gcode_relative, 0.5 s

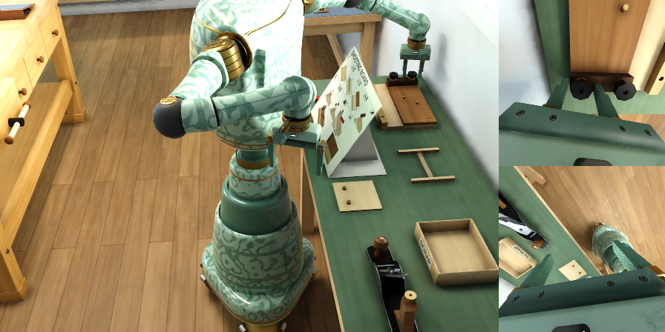R 329 -380 298, -1 0 -100, -99 -15 1, 110. L 378 648 71, 0 0 -100, -95 -30 0, 48. Base. Camera 796 -1442 1157, -40 70 -59, 88 46 -4

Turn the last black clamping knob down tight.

T2 G91 G1 X-0.4 Y0.7 Z0.2 A0.1 B-0.1 C56.1 S48.4
